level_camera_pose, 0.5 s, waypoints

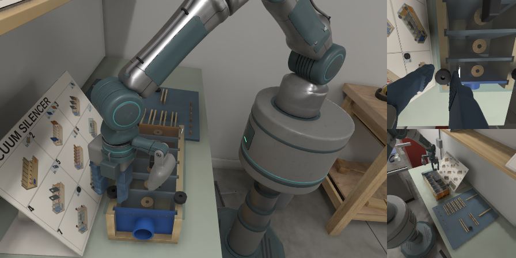R -103 494 393, -1 100 0, 95 1 -30, 38. Base. Camera 621, 8 58 81, 99 -14 0
R474624348499600500595501470038 B500500500

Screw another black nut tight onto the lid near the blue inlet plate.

R473624353499600500563500578038
